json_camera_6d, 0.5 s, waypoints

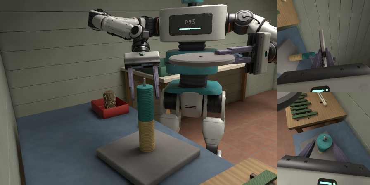R 22 12 758, 7 93 -37, -100 6 -4, 74. L 250 -109 673, -96 12 -26, -5 -96 -29, 16. Base. Camera 461, -5 -96 -28
{"right": {"position": [0.022, 0.012, 0.758], "rotation": [0.016, -0.372, -0.928, -0.997, 0.062, -0.042], "gripper": 0.074}, "left": {"position": [0.250, -0.109, 0.673], "rotation": [0.283, 0.261, -0.923, -0.048, -0.957, -0.285], "gripper": 0.016}, "base": [0.000, 0.000, 0.000]}

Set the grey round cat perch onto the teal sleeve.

{"right": {"position": [0.015, -0.037, 0.825], "rotation": [-0.055, -0.283, -0.958, -0.998, 0.041, 0.045], "gripper": 0.077}, "left": {"position": [0.246, -0.109, 0.681], "rotation": [0.265, 0.257, -0.929, -0.042, -0.960, -0.278], "gripper": 0.006}, "base": [0.000, 0.000, 0.000]}
